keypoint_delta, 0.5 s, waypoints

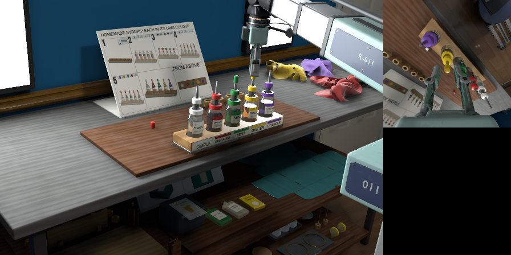R 210 378 1365, 0 100 0, -5 0 -100, 30. Base. Camera 588, 2 39 92, 100 -5 0

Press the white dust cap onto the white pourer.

R498494568521500490480500512
